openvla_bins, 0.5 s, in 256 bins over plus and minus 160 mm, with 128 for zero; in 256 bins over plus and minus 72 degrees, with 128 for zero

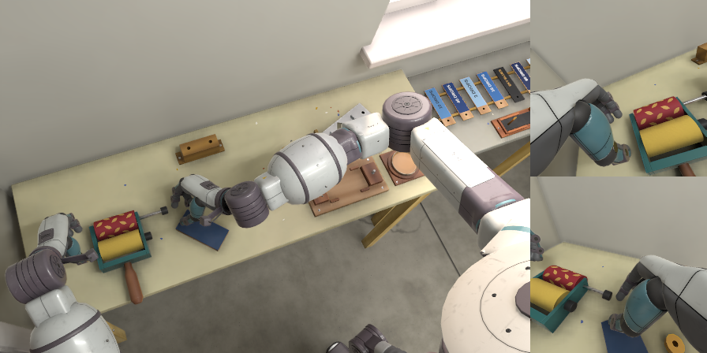R -222 91 1249, -51 54 67, -47 -83 32, 16, tips 21 32 153, 23 84 155, 9 54 93. L -454 162 1155, 7 35 94, 46 82 -34, 56, tips 21 -20 153, 30 -96 155, 6 -96 155. Base. Camera 1237, 8 -40 -91

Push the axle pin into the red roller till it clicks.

129 130 126 128 126 125 35 128 128 128 128 128 128 128 128 128 126 140 151 129 126 128 119 128 128 128 128 128 128 128 128 128 128 128 128
